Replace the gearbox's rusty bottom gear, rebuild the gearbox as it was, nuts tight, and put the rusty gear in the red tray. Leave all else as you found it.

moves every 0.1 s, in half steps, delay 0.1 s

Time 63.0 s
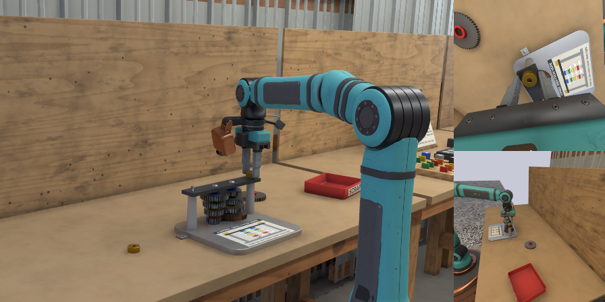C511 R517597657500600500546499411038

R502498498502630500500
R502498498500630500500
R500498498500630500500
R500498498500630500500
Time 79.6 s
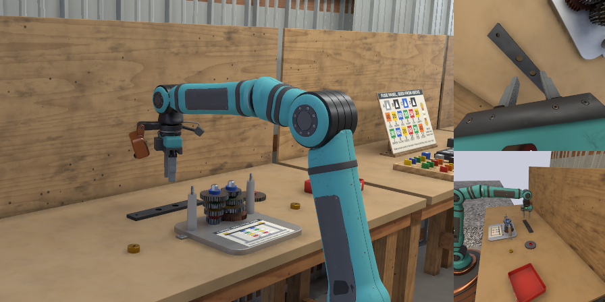C511 R459602666500600500528500404044

R535438463500544500500
R544452454500544500500
R549468445500544500500
R553484442500544500500
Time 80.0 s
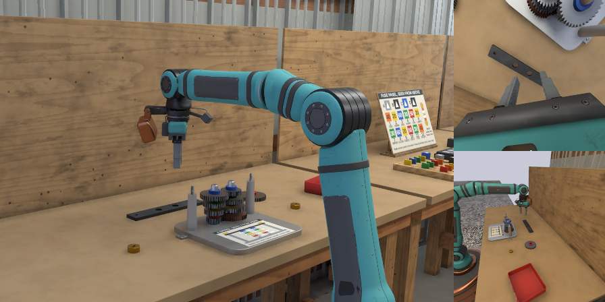C511 R465592659500600500500500400044

R555494440500544500500
R557496440500544500500
R556498438500544500500
R557498440500546500500
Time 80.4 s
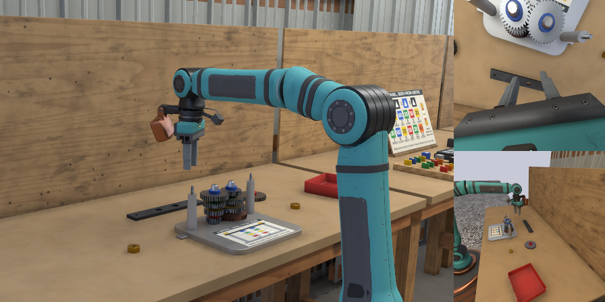C511 R475591649500600500472500404044

R557500440500546500500
R557502440500544500500
R557506440500544500500
R549512447500540500500
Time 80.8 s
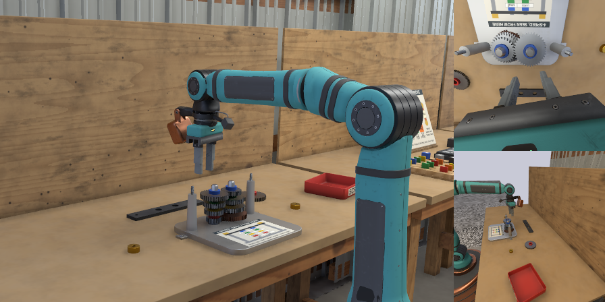C511 R484591639500600500449500414044

R537518461500532500500
R523518477500522500500
R511510488
hold
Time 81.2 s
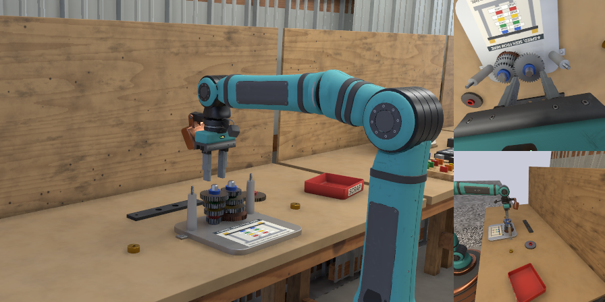C511 R491594632500600500430500428044

R502498498
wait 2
R502520498
R502538498
R502544498500500498500
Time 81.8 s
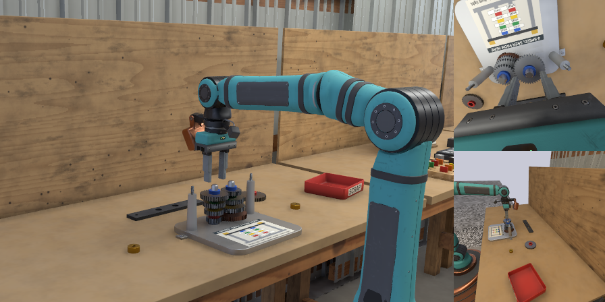C511 R492594631500600500430500428044

R502532500
R500520500
R502512498
hold
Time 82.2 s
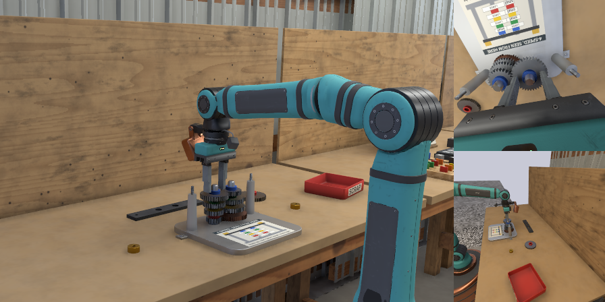C511 R492602631501600500430500428044

hold
hold
R500498500500500500460
R500498500500500500460
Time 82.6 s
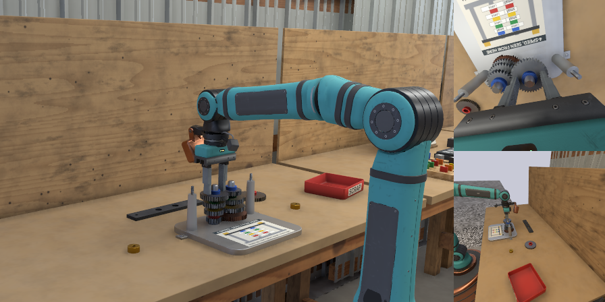C511 R492603631501600500430500428044

R500500500500500500462
hold
R502492498
R502480498
R502456498
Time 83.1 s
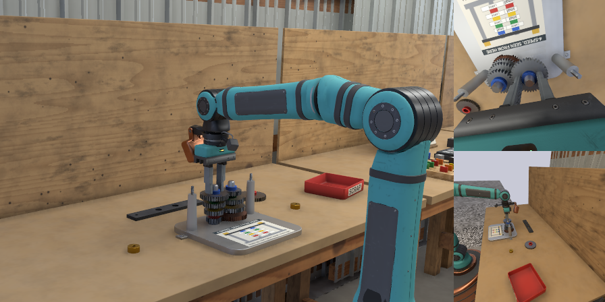C511 R492603631501600500430500428031

R502432498
R490416485
R470420460
R450438430
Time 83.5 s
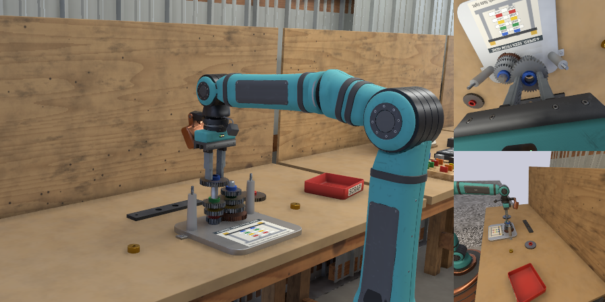C511 R491591630501600500430500429031

R436464412
R430484402
R426496399500500502500
R430514402
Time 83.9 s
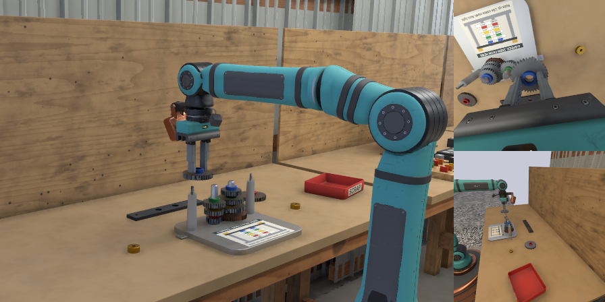C511 R479585615501600500430501428031

R436540412
R448570428
R461594447
R475610463
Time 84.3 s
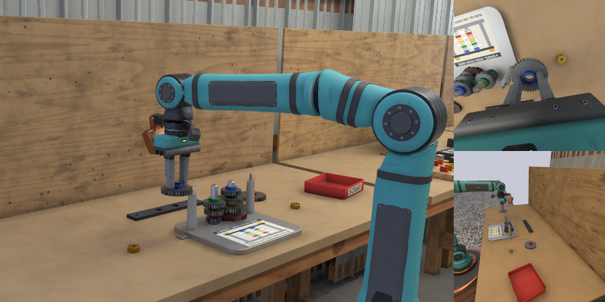C511 R468594600500600500430501428031

R487618476
R494612485
R499594492
R499570496
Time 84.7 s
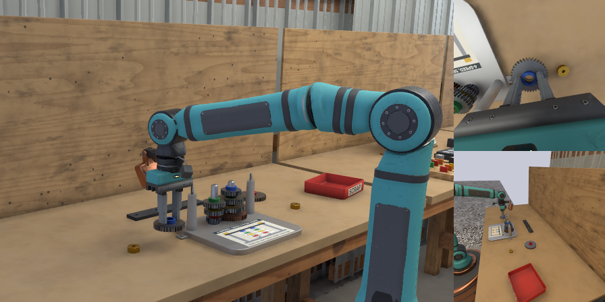C511 R465612596500600500430500428031

R502548498
R502532500
R502518500
R502510500
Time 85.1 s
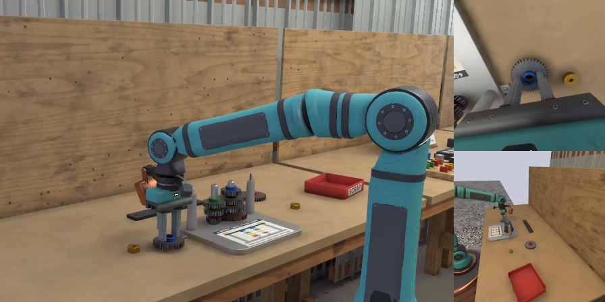C511 R465623595500600500430500428031

hold
hold
R502502500500500500513
hold
hold
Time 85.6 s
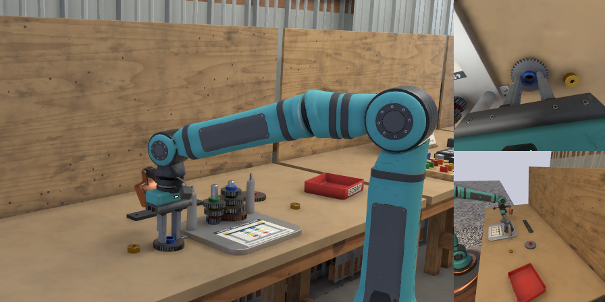C511 R465625595500600500430500428031

hold
R502494498
R502476498
R502450500
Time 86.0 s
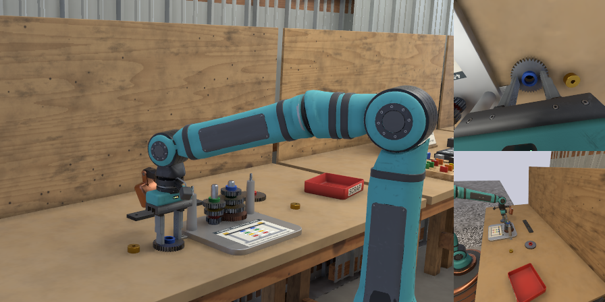C511 R465625595500600500430500428044

R504416503
R510390511
R519378520
R528380531
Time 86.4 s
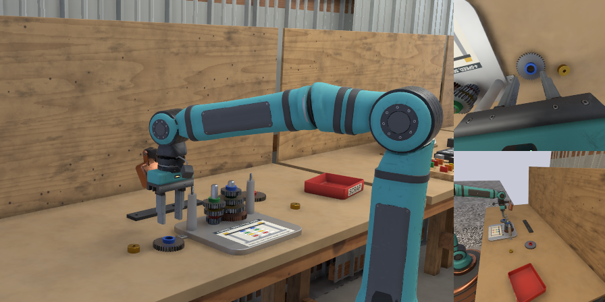C511 R466610597500600500430500428044

R543398549
R558420569
R572452585
R579478594
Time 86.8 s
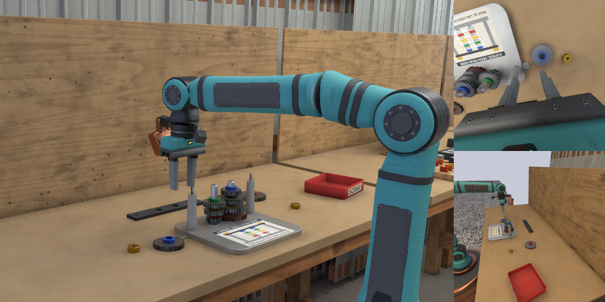C511 R472593604500600500430500428044

R582494598
R582500600
R584502600
R584506600
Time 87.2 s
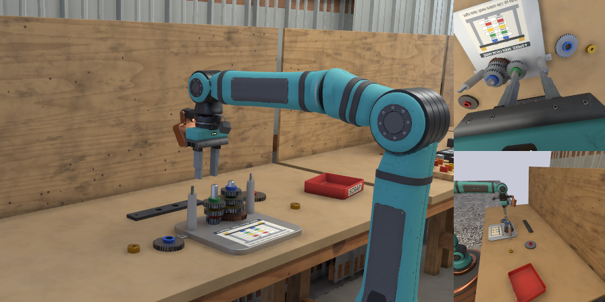C511 R486590622500600500430499428044

R579520594
R572536585
R548548556
R524550525
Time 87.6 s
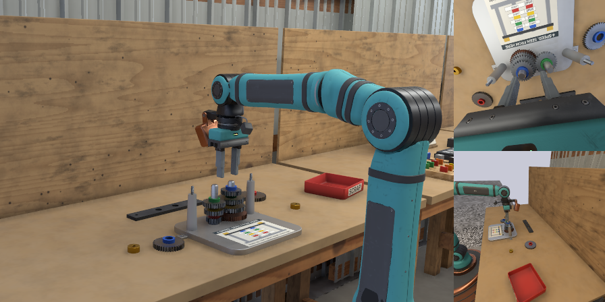C511 R501594641500600500430499428044

R504542503
R502530498
R502520498
R502512498
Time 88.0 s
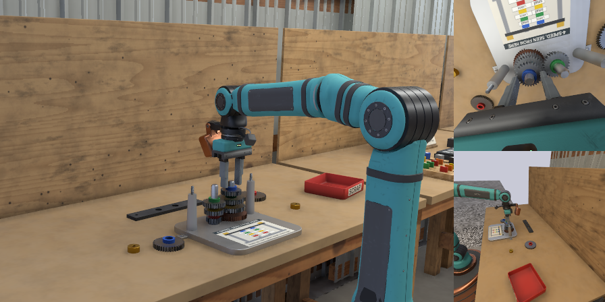C511 R503602643500600500430500428044

hold
hold
hold
R500500500500500500460
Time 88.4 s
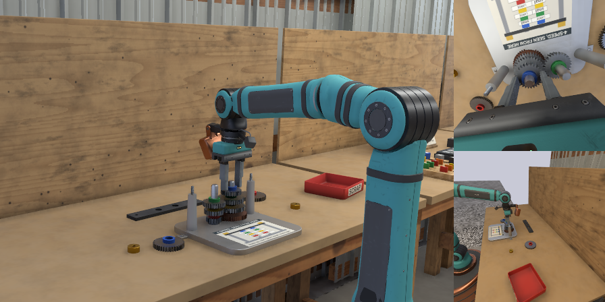C511 R503603643500600500430500428044

R500500500500500500460
R500498500500500500469
R502498498
hold
R502486498
R502470498
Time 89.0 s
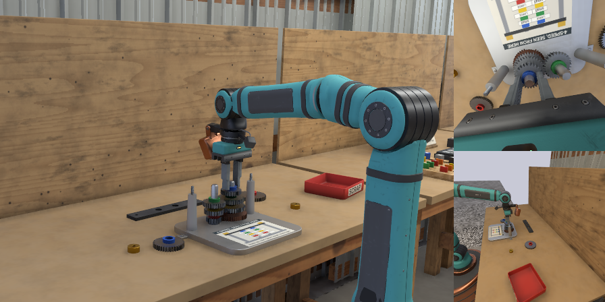C511 R503603643500600500430500428030

R502444498
R504424503
R525420523
R549428548
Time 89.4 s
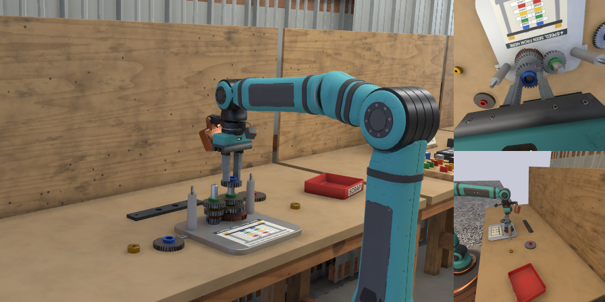C511 R503595643500600500430500428031

R572452571
R584474582
R588492587
R588504587
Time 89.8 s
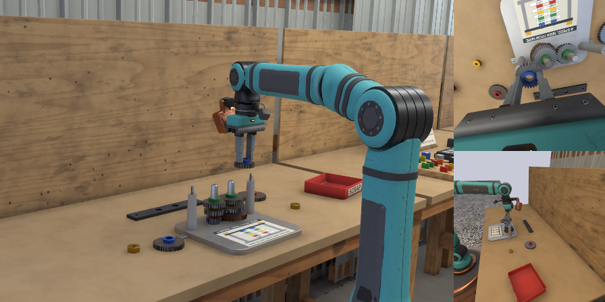C511 R513585654500600500430500428030

R583528580
R574556571
R558586555
R542604539
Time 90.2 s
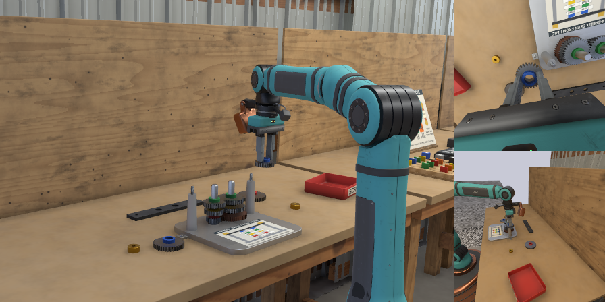C511 R527588668500600500430500428030

R525616523
R516620514
R509606507
R504586501
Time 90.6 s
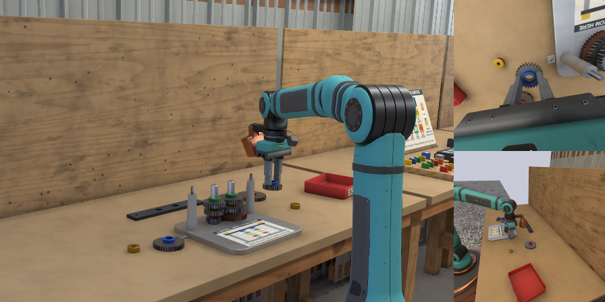C511 R534610675500600500430500428030

R502558498
R500540498
R500524498
R500514498
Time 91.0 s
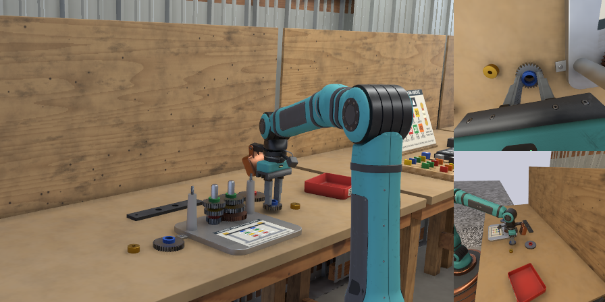C511 R535623676500600500430500428030

hold
R502500498
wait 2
R500502498500500500514
hold
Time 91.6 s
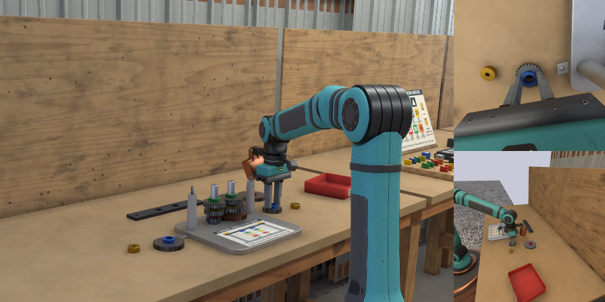C511 R535625676500600500430500428030

hold
hold
R502486498
R502464498
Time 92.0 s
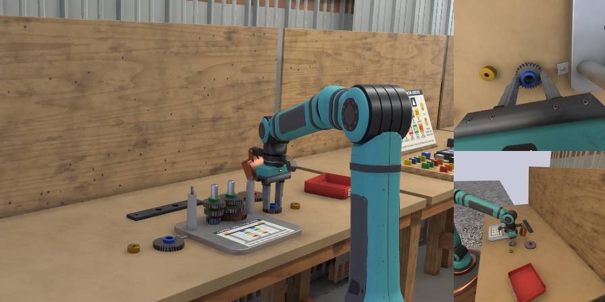C511 R535625676500600500430500428044

R497430494
R493398491
R486380484
R476374475
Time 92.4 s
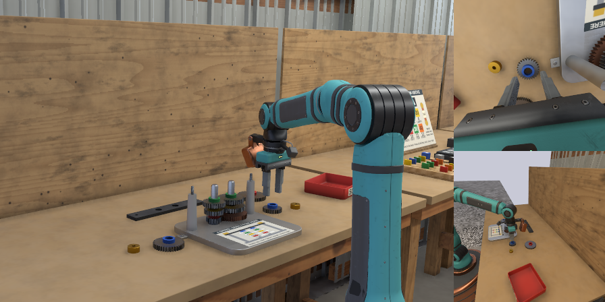C511 R534612675500600500430500428044

R462388459
R443408439
R425440423
R413468411
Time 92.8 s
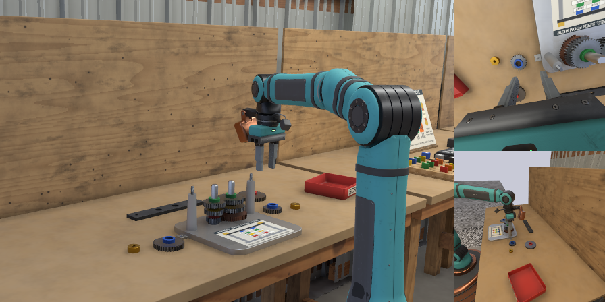C511 R528594669500600500430501428044

R411488405
R408498403
R408500403
R407504406
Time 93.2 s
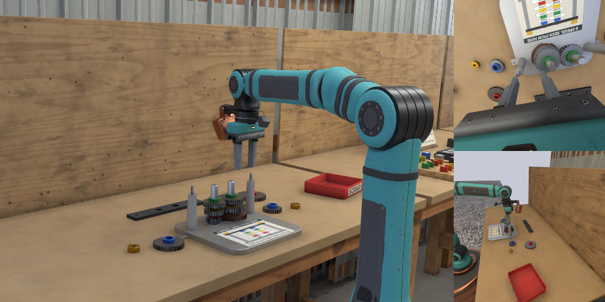C511 R510590650501600501430501428044

R411516409
R418536416
R439554436
R467560462
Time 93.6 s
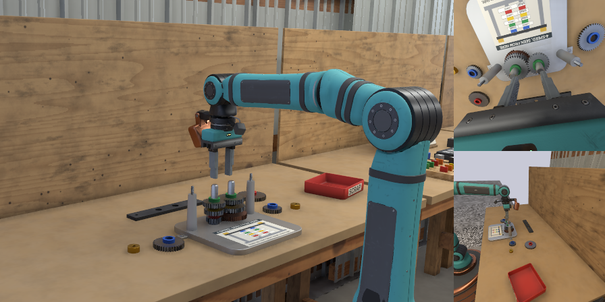C511 R494594634501600501430501428044

R490556485
R500546498
R502538500
R502530500
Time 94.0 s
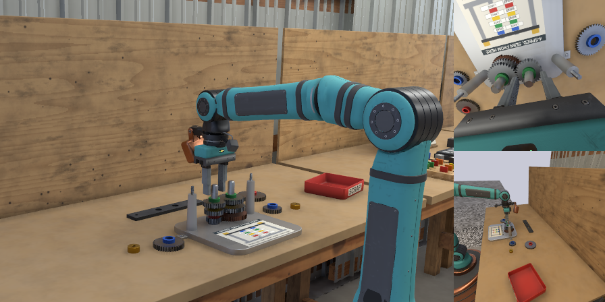C511 R491603631501600500430501428044

R502522498
R502514498
R500508500
hold
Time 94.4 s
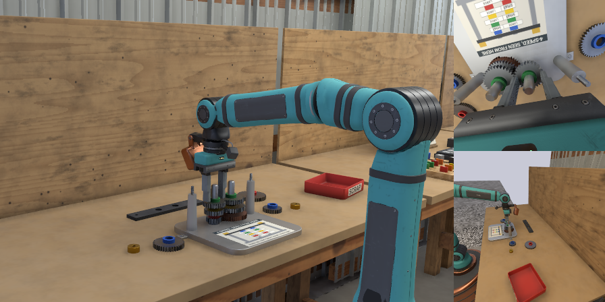C511 R491608631500600500430500428044

hold
R502498498
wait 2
R502500498500500500460
R502500498500500500460
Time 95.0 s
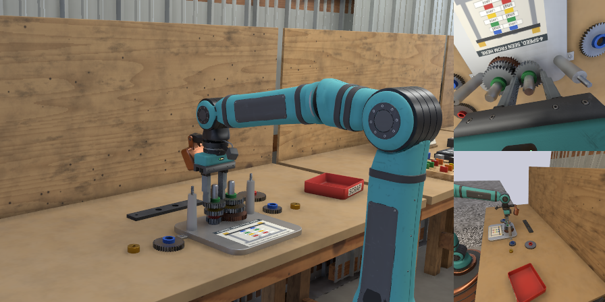C511 R491608631500600500430500428044

R502500500500500500460
hold
R500492500
R500482498
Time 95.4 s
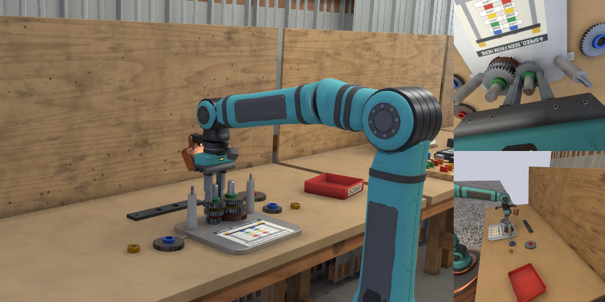C511 R491609631500600500430500428030

R502462498
R502440498
R502424498
R500418500
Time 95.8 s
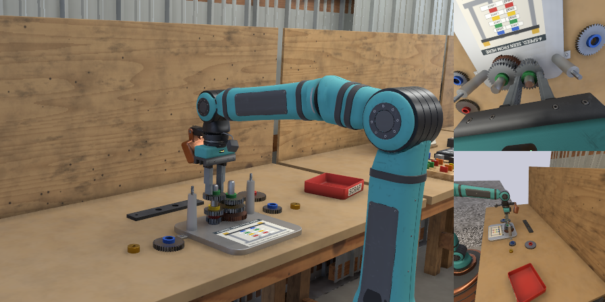C511 R491601631500600500430500428031

R484422500
R456428504
R424444506
R404466509
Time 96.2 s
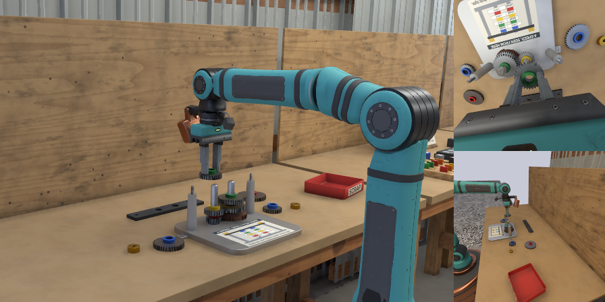C511 R487588632500600500430500428031

R394488508
R390504509
R398526508500500502500
R412552508
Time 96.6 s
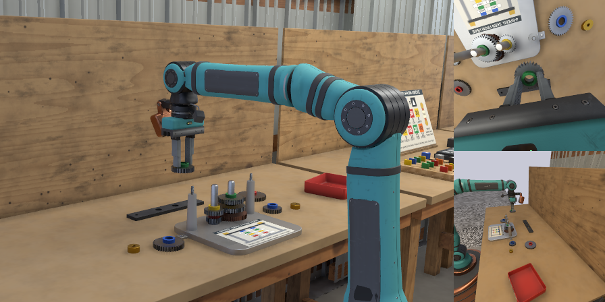C511 R467586634501600500430501428031

R432578507
R452596504
R470606502
R482608500
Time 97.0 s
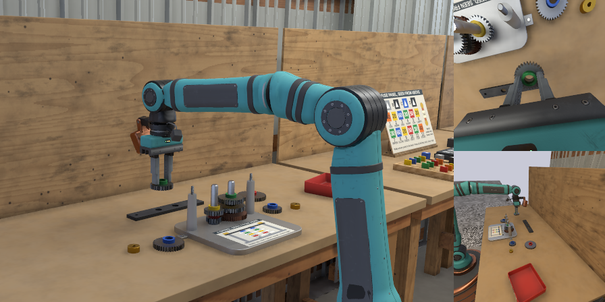C511 R455601635500600500430500428031

R490600499
R496584499
R500564498
R502546498
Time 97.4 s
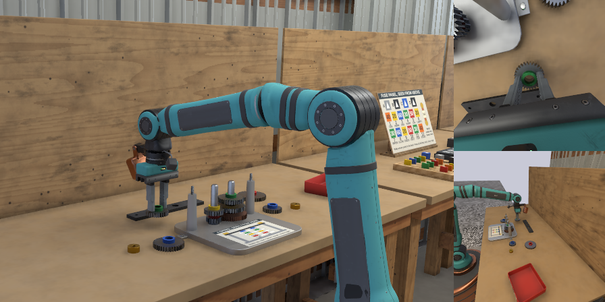C511 R453619635500600500430500428031

R502530500
R502518500
R502508500
hold
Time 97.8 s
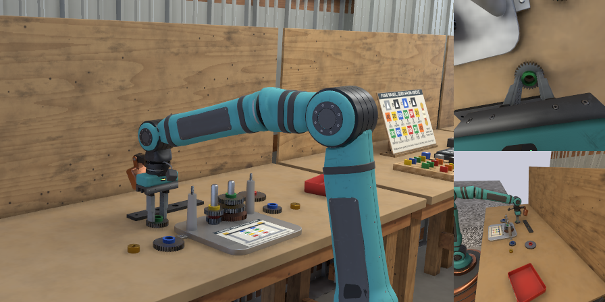C511 R453625635500600500430500428031

hold
R500500498500500500513
hold
hold
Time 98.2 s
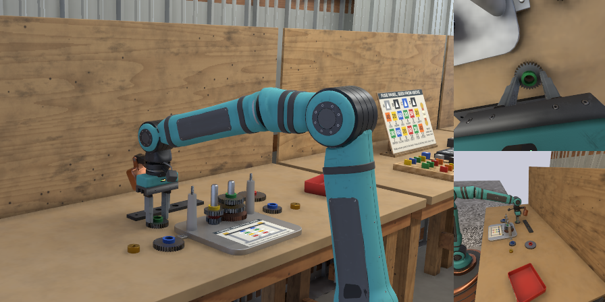C511 R453625635500600500430500428043

hold
R502494500
R502476500
R504448499
R508412499
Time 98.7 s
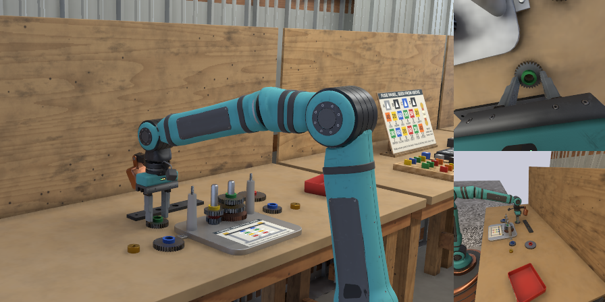C511 R453623635500600500430500428044

R516386500
R529374504
R545378506
R572400511
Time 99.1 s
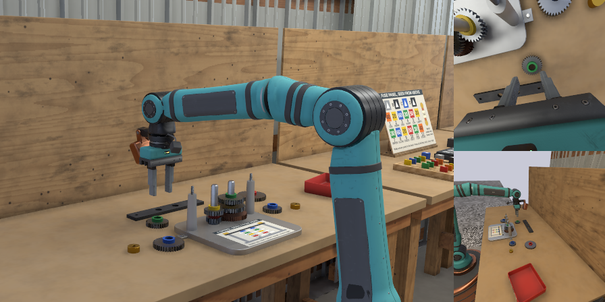C511 R455606635500600500430500428044

R597424513
R619456514
R627480517
R631496517
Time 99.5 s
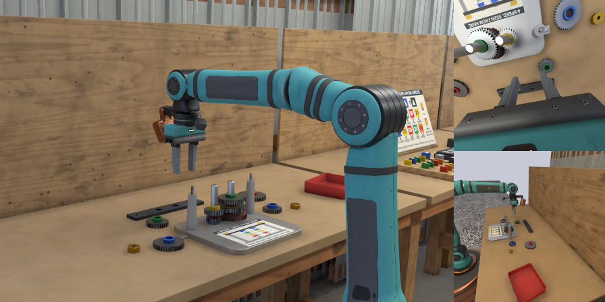C511 R474591638500600500430500428044

R632506519
R623526518
R607546516
R570556509
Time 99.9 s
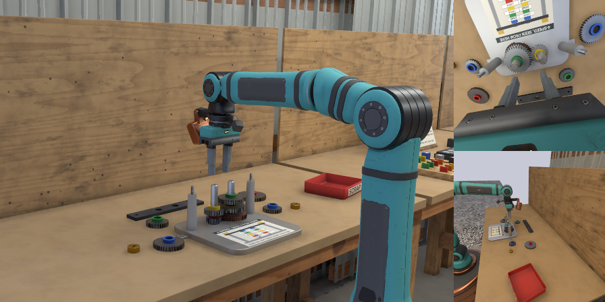C511 R496593642499600500430499428044

R533556504
R508550499
R502542498
R500532498
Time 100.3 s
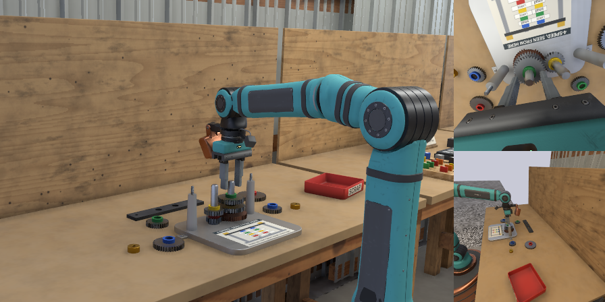C511 R503603643500600500430500428044

R502526498
R500518498
R500512498
hold
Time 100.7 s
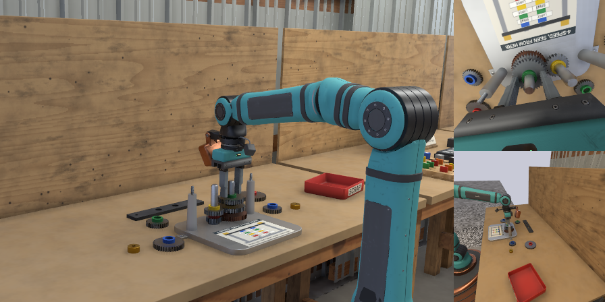C511 R503608643500600500430500428044

hold
hold
R502498498500500500460
R502498500500500500460
R502498500500500500462
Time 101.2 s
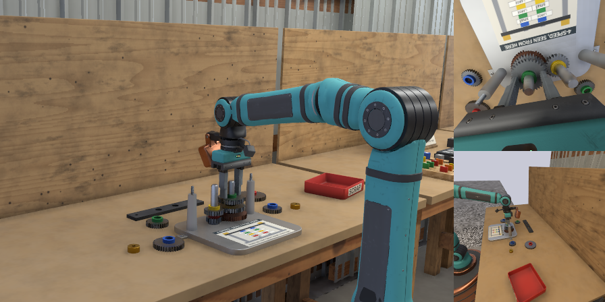C511 R503608643500600500430500428038

hold
R502496498
R502488498
R502474498
R502450498
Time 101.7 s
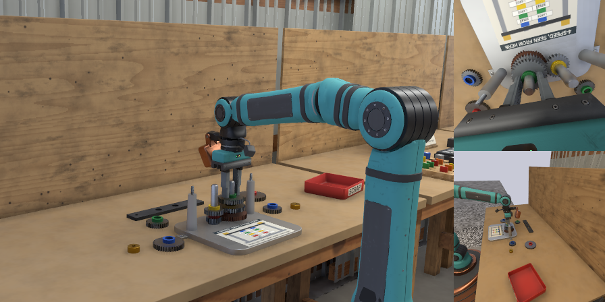C511 R503608643500600500430500428031

R500432500
R500418500
R501418504
R497422535
